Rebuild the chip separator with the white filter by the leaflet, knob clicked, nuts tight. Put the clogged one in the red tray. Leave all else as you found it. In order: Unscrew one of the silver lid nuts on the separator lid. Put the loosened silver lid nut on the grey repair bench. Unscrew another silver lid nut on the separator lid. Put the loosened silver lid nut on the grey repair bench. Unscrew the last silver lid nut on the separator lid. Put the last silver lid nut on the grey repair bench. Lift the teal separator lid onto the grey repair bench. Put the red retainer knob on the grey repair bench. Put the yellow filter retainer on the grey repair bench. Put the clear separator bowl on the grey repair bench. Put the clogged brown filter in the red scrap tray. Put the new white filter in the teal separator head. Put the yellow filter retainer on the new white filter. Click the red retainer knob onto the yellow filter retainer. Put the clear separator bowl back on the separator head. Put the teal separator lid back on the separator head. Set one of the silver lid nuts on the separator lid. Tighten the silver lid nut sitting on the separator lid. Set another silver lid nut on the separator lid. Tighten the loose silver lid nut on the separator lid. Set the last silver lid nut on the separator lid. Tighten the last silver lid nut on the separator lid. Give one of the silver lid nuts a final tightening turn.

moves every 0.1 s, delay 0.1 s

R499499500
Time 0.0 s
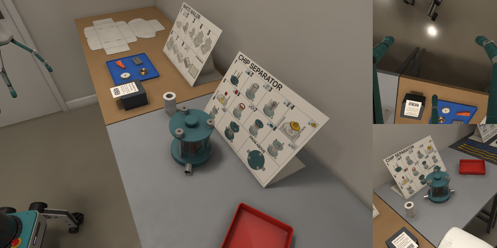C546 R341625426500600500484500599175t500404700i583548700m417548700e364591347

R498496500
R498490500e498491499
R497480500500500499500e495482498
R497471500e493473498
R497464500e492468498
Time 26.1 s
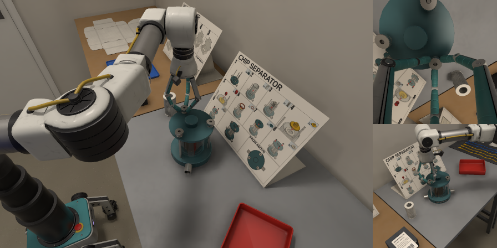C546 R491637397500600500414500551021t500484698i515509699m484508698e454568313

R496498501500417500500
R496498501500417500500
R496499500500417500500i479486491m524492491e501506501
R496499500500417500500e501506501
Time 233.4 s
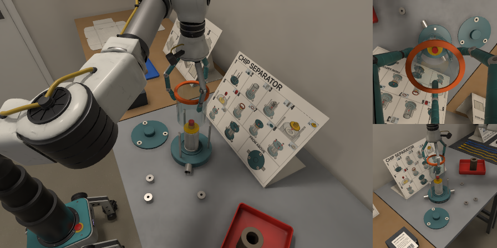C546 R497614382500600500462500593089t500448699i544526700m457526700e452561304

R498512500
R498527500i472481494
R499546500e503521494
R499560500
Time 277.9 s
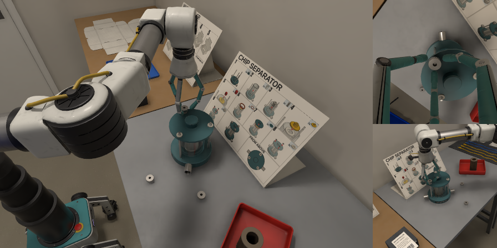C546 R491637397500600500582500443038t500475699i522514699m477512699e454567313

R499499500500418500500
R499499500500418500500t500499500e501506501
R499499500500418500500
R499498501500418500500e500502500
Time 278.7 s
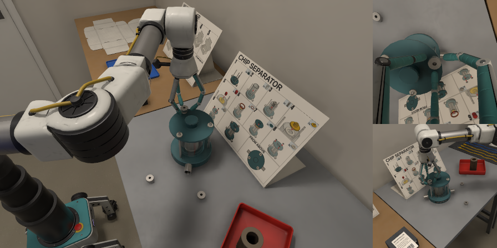C546 R491637397500600500539500592039t500474699i522513699m477513699e454570313

R499499500500419500500
R498499500500419500500e500503500
R499499501500418499500
R499499501500418499500
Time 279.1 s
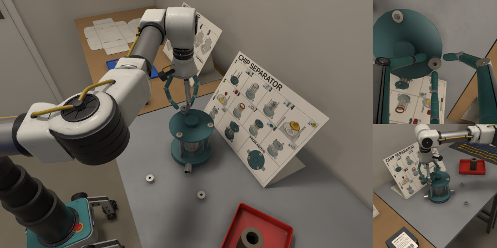C546 R491637397500600500454500589039t500474699i522513699m477513699e454571313

R498499501500418499500
R498499500499418500500e500504500
R498499500499418500500
R498498500499422500500
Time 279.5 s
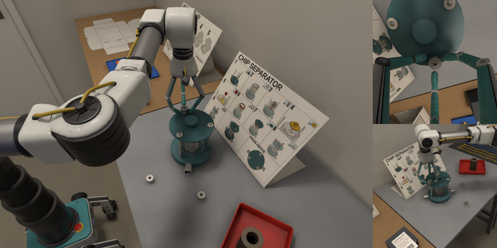C546 R491637397500600500402500521039t500474699i522513699m477513699e454572313

R498498501500443500500e500501500
R499498501500467500500
hold
hold
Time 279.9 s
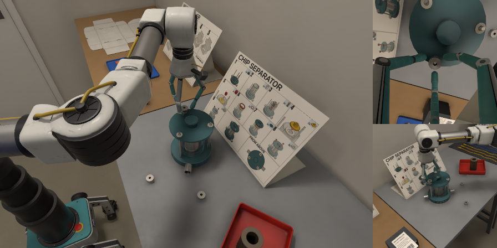C546 R491637397500600500404500472039t500474699i522513699m477513699e454572313

hold
hold
R498499500t500503500i498498500m502500500
Rt500505500i496497500m504498500
Rt500505500
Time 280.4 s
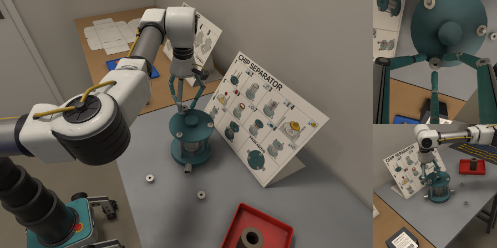C546 R491637397500600500404500471037t500475699i521512699m478513699e454572313

Rt500505500i496498500m503498500
Rt500504500i496498500m503498500
Rt500503500m503498500
Rt500503499i497498499
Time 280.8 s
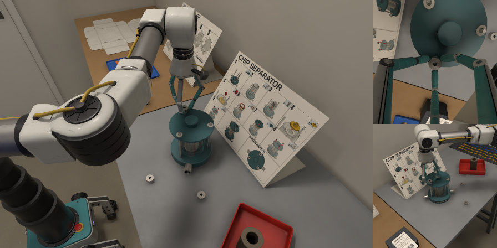C546 R491637397500600500404500471025t500481700i517510700m483510699e454572313

Rt500508497i489494496m509495497
R498499501500504500500t500512496i485492494m513493495
R498498501500524500500t500513496i484491494m515491494
R498498501500548499500i484490494m515491494
R498498501500568499500i483491494e500499500
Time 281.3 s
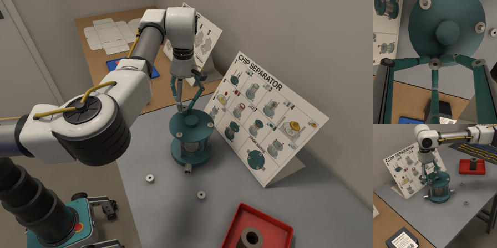C546 R491637397500600500400500491022t500483699i516508699m484509698e454572313

R498498501500577499500
R498498501500581500500e499496499
R498498501501582500500t500514495i480491492m516490493
R498498501501583500500t500516494i477490491m519488492
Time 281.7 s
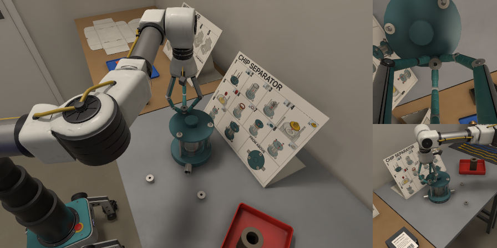C546 R491637397500600500427500568022t500483699i516508699m485509698e454571313

R498498501500583500500t500518494i475489490m520487492e500498501
R498498501500583500500t500517494
R499498501500583500500e500495502
R499498501500583499500
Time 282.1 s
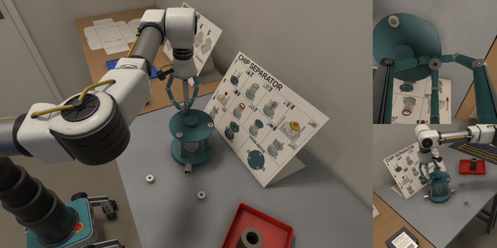C546 R491637397500600500518500598022t500483698i515508699m485509698e454571313

R499498501500583499500
R499498501500583500500
R499498501500583500500
R499498501500583500500e499494499
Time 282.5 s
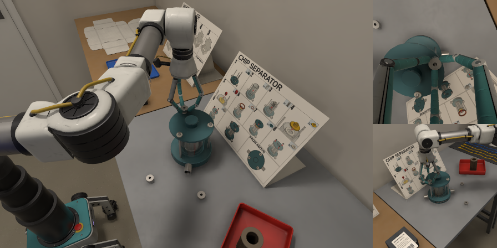C546 R491637397500600500582500557022t500483698i515508699m484509698e454570313

R499498501500583499500
R499498501500582499500
R499498501500582499500e500495500
R499498500500583500500
